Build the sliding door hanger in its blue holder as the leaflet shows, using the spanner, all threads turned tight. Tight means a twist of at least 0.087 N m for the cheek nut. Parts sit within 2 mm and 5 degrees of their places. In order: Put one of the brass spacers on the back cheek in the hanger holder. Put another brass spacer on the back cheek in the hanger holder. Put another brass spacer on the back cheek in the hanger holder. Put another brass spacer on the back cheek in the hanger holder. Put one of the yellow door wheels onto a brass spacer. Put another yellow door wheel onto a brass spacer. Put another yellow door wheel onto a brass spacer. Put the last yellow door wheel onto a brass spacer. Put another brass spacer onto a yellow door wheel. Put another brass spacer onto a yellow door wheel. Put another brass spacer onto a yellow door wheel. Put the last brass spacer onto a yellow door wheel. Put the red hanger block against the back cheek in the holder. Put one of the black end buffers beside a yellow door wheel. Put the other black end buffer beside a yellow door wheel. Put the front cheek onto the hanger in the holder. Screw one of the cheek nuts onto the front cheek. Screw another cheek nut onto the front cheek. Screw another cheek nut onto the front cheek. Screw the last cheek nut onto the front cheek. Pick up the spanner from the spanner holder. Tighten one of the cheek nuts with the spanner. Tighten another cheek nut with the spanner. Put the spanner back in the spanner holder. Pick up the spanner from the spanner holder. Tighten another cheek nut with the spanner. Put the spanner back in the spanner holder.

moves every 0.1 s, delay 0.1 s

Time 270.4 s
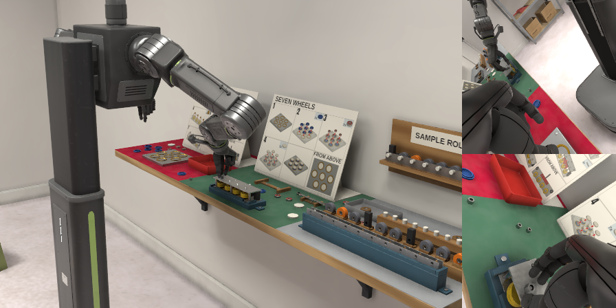C515 R497643703501600498528502596020t513523604i520555605m505556605r492534550l482534545e513576613 L419616797500600500453500588018t513482604i513439606m506463562r492466555l482467550e348543795

R501496500502430502500r500500502l500500503
R503497501503435501500l500500501
R505499501502437500500r500500502l500500501e522473542
R505502501501434500500r500500502l500500501e514492540
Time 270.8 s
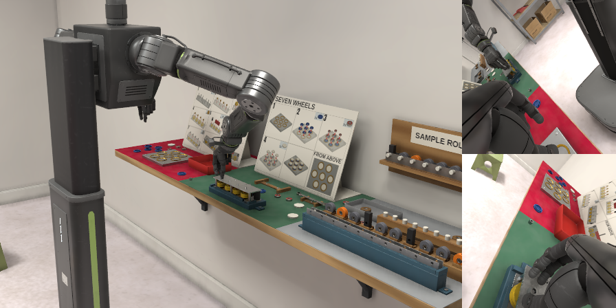C515 R497643702500600498456501590019t512524604i520555606m505555605r492534553l482533548e523561620 L419616797500600500453500588018t513482604i513439606m506463562r492466555l482467550e348543795

R502504501501429501500e508508543
R498504501501425503500l500500501e505515549
R497503501501436504500r500500501e503513546
R497501501501457503500
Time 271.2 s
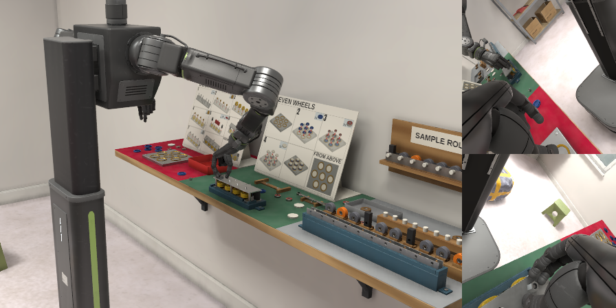C515 R498644702502600500408502538019t512524604i520555606m505555605r492534555l482533550e526560632 L419616797500600500453500588018t513482604i513439606m506463562r492466555l482467550e348543795

R498500500500477502500
hold
hold
hold
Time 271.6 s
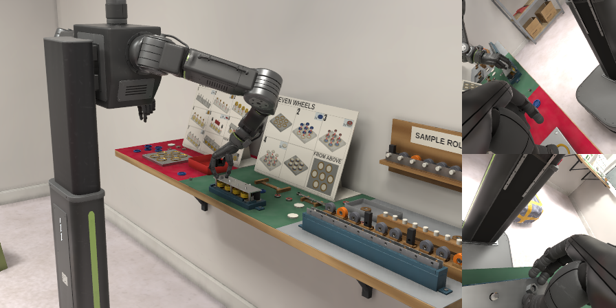C515 R498645703500600500401500511019t512524604i520555606m505555605r492534555l482533550e527562640 L419616797500600500453500588018t513482604i513439606m506463562r492466555l482467550e348543795

R500500499
R500500499500501500500t500504500i500494500m500495500
R500500499500502500500
R500500499500504500500t500504500i500493499m500495500
R500500499500505500500t500504500i500493499m500495500
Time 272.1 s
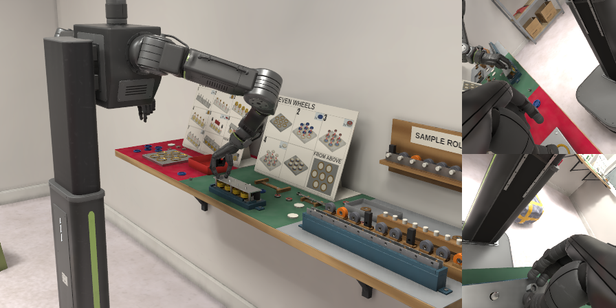C515 R498645703500600500401500512012t513526604i520551606m505552605r492534555l482533550e527562640 L419616797500600500453500588018t513482604i513439606m506463562r492466555l482467550e348543795

R500500499500507500500m500495500
R499500499500510500500t500504500i500496500m500495500
R499500498500517500500t500501500i500499500m500499499
R499500498500526500500t501506498i499498499m500497498r500500499l501500499e499496481
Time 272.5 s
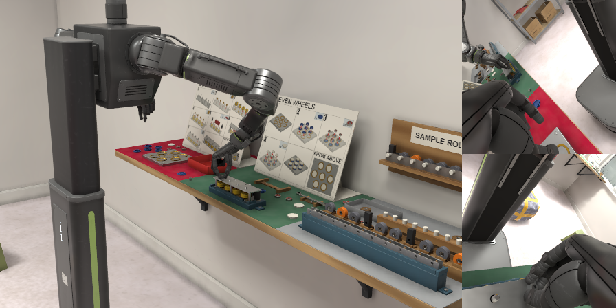C515 R498645703500600500402500518005t513529605i520545605m505547606r492534555l482533550e527562639 L419616797500600500453500588018t513482604i513439606m506463562r492466555l482467550e348543795

R500500498500538500500t501511496i499497498m500496497r500500497l501500498
R500500499500552499500
R501500499500561499500i499496499m500494498l501500498
R499499499501564500500r500500498l500500498e490501460
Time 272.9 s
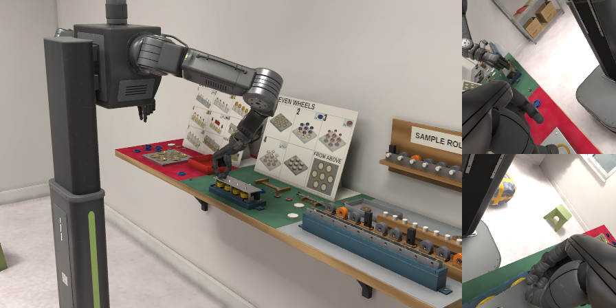C515 R498645703501600499413501550002t512531604i520544605m505547605r492534553l482533548e526561632 L419616797500600500453500588018t513482604i513439606m506463562r492466555l482467550e348543795

R498499499502564501500t503508498m500494498r500500498e480519454
R499500499503563502500r500500498l500500498
R500500499502564501500
R501500498502565500500t503510497i499498499r500500498l500501498
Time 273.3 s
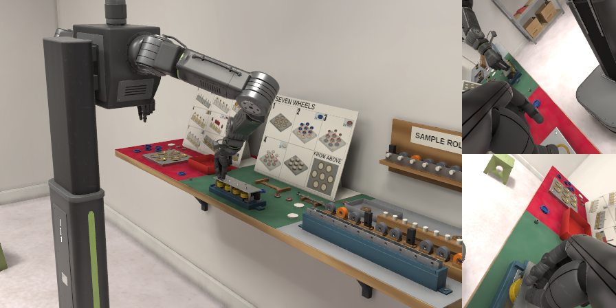C515 R498645703500600498462502593002t511530604i520543605m505547605r492534551l482533546e522564620 L419616797500600500453500588018t513482604i513439606m506463562r492466555l482467550e348543795

R501500498502567499500
R501500498502570498500
R501500499502563499500t504509497i499497498r500501498l500501499e473543503
R502500499502544499500
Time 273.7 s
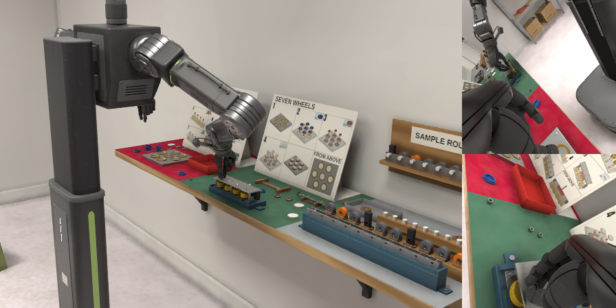C515 R498645703499600498528502596002t511531604i520544605m505548605r492534549l482534544e512577612 L419616797500600500453500588018t513482604i513439606m506463562r492466555l482467550e348543795

hold
hold
R501500498500504499500t505508497i499497499r500501499l500500499
Rt505509497
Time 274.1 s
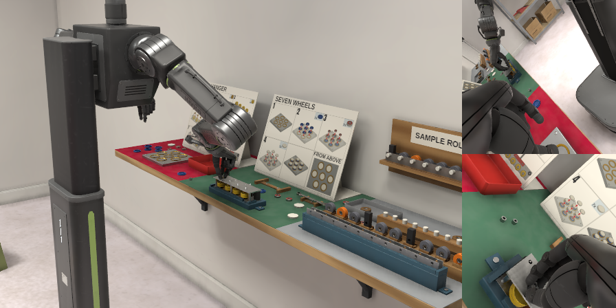C515 R498645703500600500561500579002t511531604i520544604m505548605r492535547l482535543e507584613 L419616797500600500453500588018t513482604i513439606m506463562r492466555l482467550e348543795

hold
hold
Rt501508498m499493497
Rt499504499i500498500m500496499
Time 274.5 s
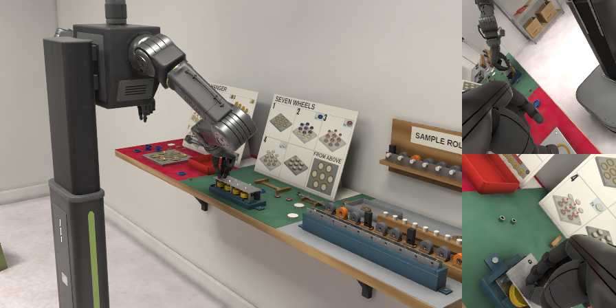C515 R498645703500600500562500578000t516533604i519544604m505548606r492536547l481535542e507585614 L419616797500600500453500588018t513482604i513439606m506463562r492466555l482467550e348543795

R501499498t499500500i500499500m500499500
Rt499498500i500501500m500501500
R501499498t499498500i500502500m500502500
R501497498t500498500i500503500m500502500
R501493499500499500500t500497500i500503500m500503500
R501488503500495500500t499492500i501511500m500508499r500499502l500500501
R500484510500488500500t498490500i499515499m500509499r500498505l501498504
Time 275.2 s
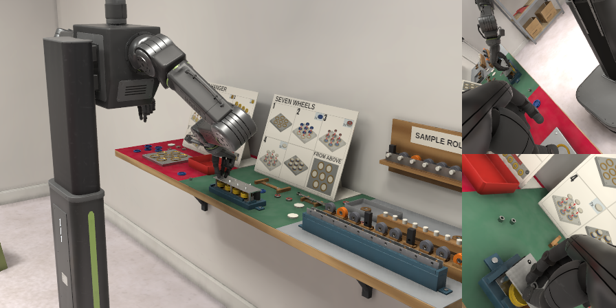C515 R498644703500600500562500578007t515529604i520547605m505551606r492536547l481535542e507585613 L419616797500600500453500588018t513482604i513439606m506463562r492466555l482467550e348543795

R498482520500478500500i499512500r500499504l500499503
R497481530500469500500i499505500m500503500l501499505
R496484538500460500500i500500501r500500502
R496488543500454500500l500499503
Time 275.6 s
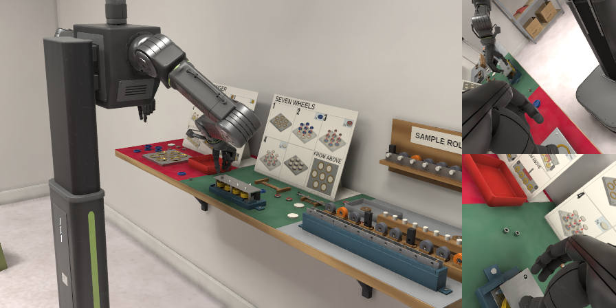C515 R498639708500600500547500588027t513520604i519561605m505560605r492534551l482534546e510582616 L419616797500600500453500588018t513482604i513439606m506463562r492466555l482467550e348543795

R496497544501450501500r500500502e528480544
R496508543501447501500r500500502l500500501e527479551
R497520541501447501500
R498529539501447501500r500500502
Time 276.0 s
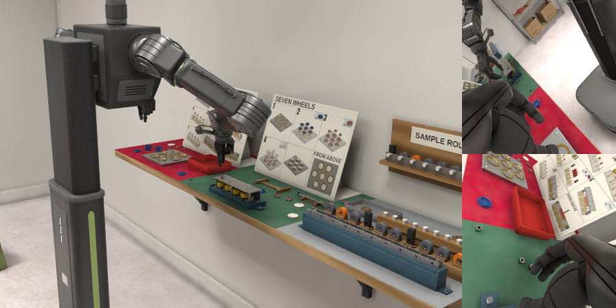C515 R496638721500600499499501600028t513519604i520560605m505560605r492534553l482533549e518577628 L419616797500600500453500588018t513482604i513439606m506463562r492466555l482467550e348543795

R499533537501449500500
R500533534502453500500
R500529530502459500500
R499523524502466500500
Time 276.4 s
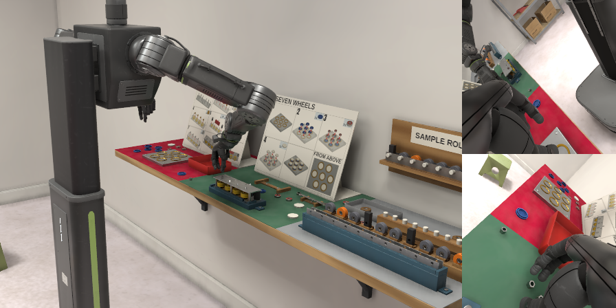C515 R496648732500600498447502585028t513519604i520560606m505560605r492534555l482533550e523574648 L419616797500600500453500588018t513482604i513439606m506463562r492466555l482467550e348543795

R497517517502475501500
R498510510502484500500
R498504504501492500500
hold
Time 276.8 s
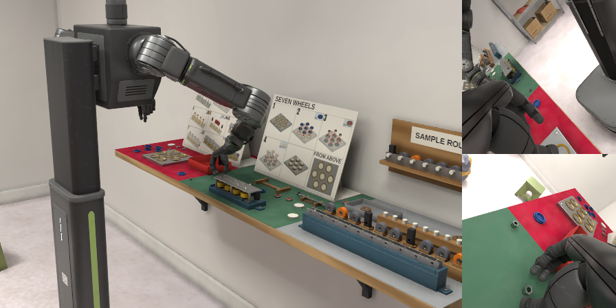C515 R496654739500600500424500565028t513519604i520560606m505560605r492534555l482533550e519578659 L419616797500600500453500588018t513482604i513439606m506463562r492466555l482467550e348543795

hold
hold
R500505499500497500500t500501500i500497500m500498500
R500510500500495500500t500504500i500494500m500495500
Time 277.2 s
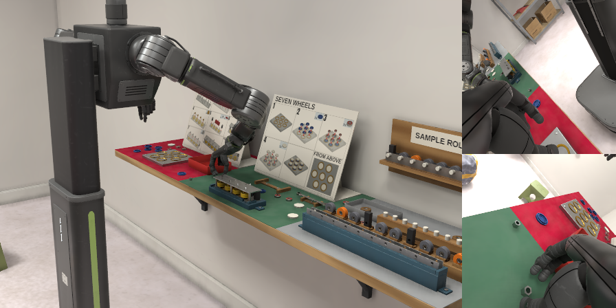C515 R496655739500600500422500563028t513519604i520560606m505560605r492534555l482533550e519578660 L419616797500600500453500588018t513482604i513439606m506463562r492466555l482467550e348543795

R500512500500495500500
R500510499t499503500i500494500m500495500
R500506499t499503500i500494500m500495500
Rt500503501i500494500m500495500
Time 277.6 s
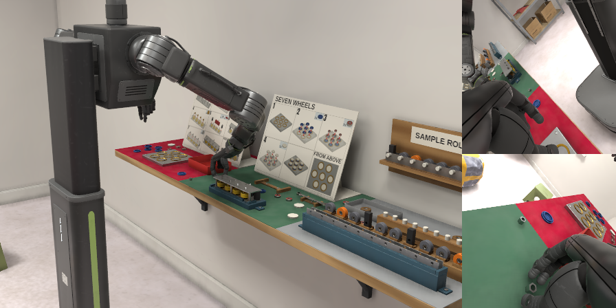C515 R496658739500600500419500559017t513523604i520553606m505554605r492534555l482533550e517580662 L419616797500600500453500588018t513482604i513439606m506463562r492466555l482467550e348543795

Ri500494500m500495500
Rt500504500i500493499m500495500
R501502498t500506500i500492499m500495500
Rt500506500m500495500
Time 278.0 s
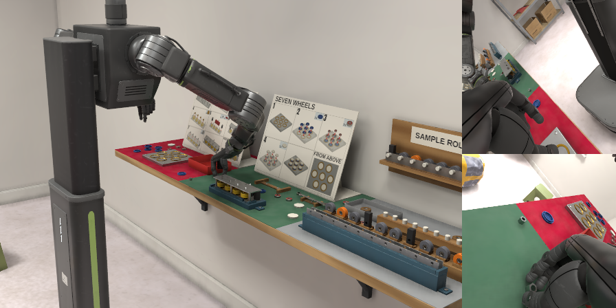C515 R495658740500600500419500559008t513527605i520546606m505548605r492534555l482533550e517581662 L419616797500600500453500588018t513482604i513439606m506463562r492466555l482467550e348543795

Rt500504500m500495500
Rt500505498i499498499m500498499
Rt500507497i498497498m500498498r500500498l500500498
hold
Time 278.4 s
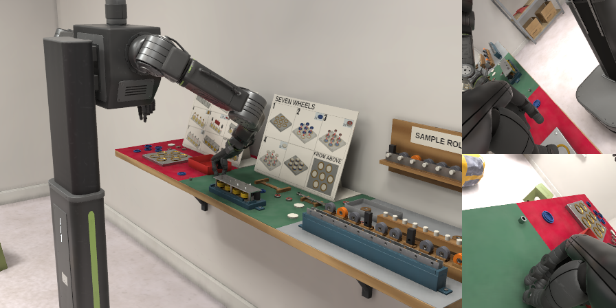C515 R496658740500600500419500559004t513528605i520543606m505545606r492534555l482533550e517581662 L419616797500600500453500588018t513482604i513439606m506463562r492466555l482467550e348543795

R500501498t500509498i499495499m500496499r500500497
R500497498l501500498
R500493498500498500500
R500486494501492500500r500500498l500501498
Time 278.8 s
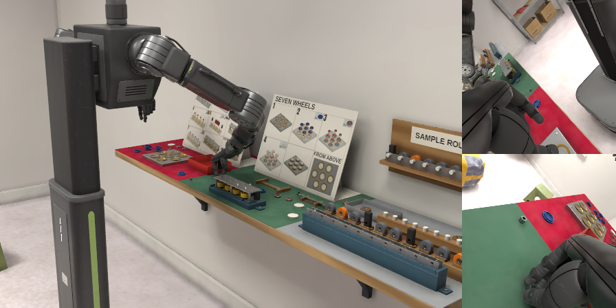C515 R496658739500600500419500559002t513529605i520543606m506545606r492534552l482533547e517581662 L419616797500600500453500588018t513482604i513439606m506463562r492466555l482467550e348543795

R501480490501484500500
R502477483500473500500
R504476478500464500500t502509498m499495498r499501499l500500499e507484507
R505475474500455500500e506483511
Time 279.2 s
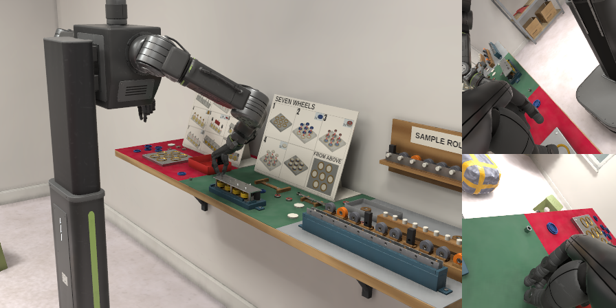C515 R496653736501600500410500544002t512529605i520542606m506545606r492534550l482534545e519578661 L419616797500600500453500588018t513482604i513439606m506463562r492466555l482467550e348543795

R506474471499449501500e507477515
R506473469499446501500e509468521
R506473468499444500500e510457527
R507474467499444500500e509449531
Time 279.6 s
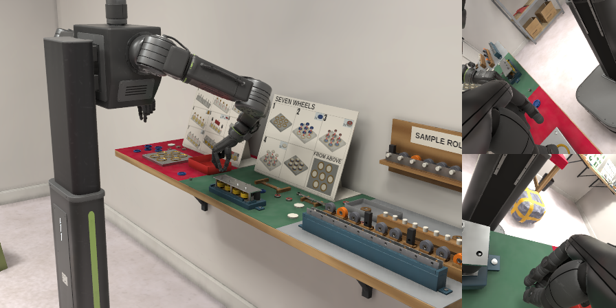C515 R498645728500600501400501494002t513529605i520542606m505545606r491535550l482534545e521572664 L419616797500600500453500588018t513482604i513439606m506463562r492466555l482467550e348543795

R507477467499444500500e506443532
R508481466498444500500e501443534
R508486464498444500500e498450529
R509493462498444500500e494457528
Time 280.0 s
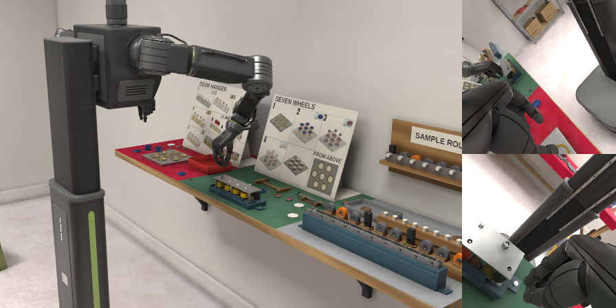C515 R499639719500600502420501439002t513529605i520542606m505544606r491535550l482534545e524556673 L419616797500600500453500588018t513482604i513439606m506463562r492466555l482467550e348543795

R509499460498444500500e494467520
R509504460499443500500e495477514
R509507460499444500500e497484508
R508509461499446500500e497489507
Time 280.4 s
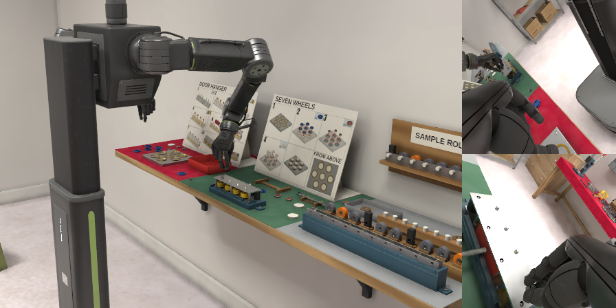C515 R502638707500600501467501405002t513529605i520542606m505544606r491535550l482534545e523545679 L419616797500600500453500588018t513482604i513439606m506463562r492466555l482467550e348543795

R508509464499449499500
R506507468499456499500
R505506474499464499500
R503503482500476500500
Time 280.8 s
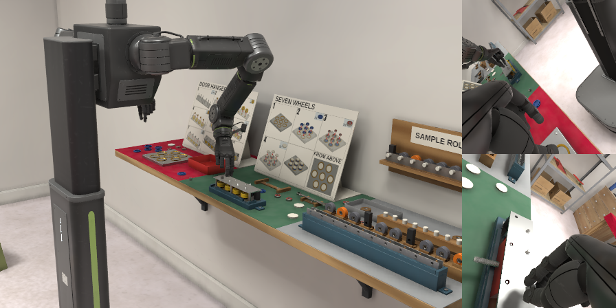C515 R504641697500600500519500402002t513529605i520542606m505544606r491535550l482534545e523541680 L419616797500600500453500588018t513482604i513439606m506463562r492466555l482467550e348543795

R501502490
hold
hold
hold
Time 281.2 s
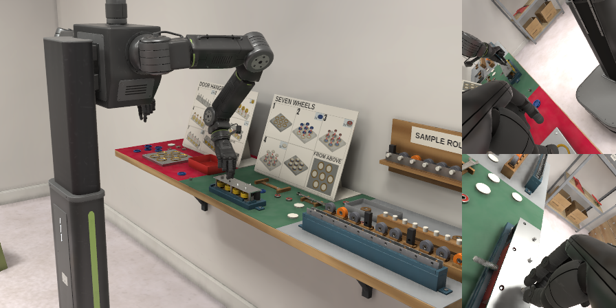C515 R504642694500600500534500406002t513529605i520542606m505544606r491535550l482534545e523540680 L419616797500600500453500588018t513482604i513439606m506463562r492466555l482467550e348543795

hold
R501500498
R501501498
R501502498
R501503499
R500504499
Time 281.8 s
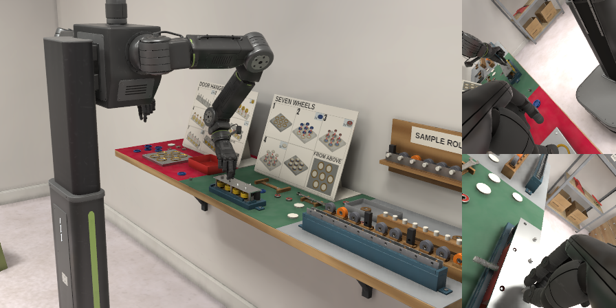C515 R505642694500600500534500406002t513529605i520542606m505544606r491535550l482534545e523540680 L419616797500600500453500588018t513482604i513439606m506463562r492466555l482467550e348543795

R500504499
R500504499
R500503499
hold
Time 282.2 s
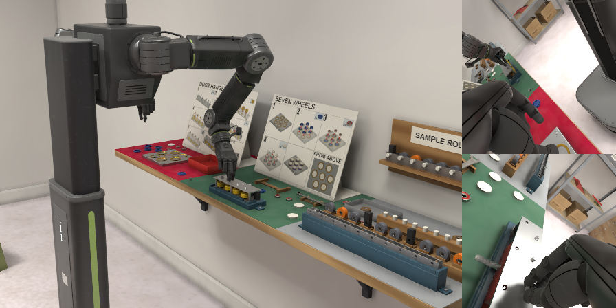C515 R505644694500600500534500406001t513529605i520542606m505544606r491535550l482534545e523542681 L419616797500600500453500588018t513482604i513439606m506463562r492466555l482467550e348543795

R500501498
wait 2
R500501498500503500500
R500501498500508500500
R500501498500517500500
R499501498500527500500e505504490
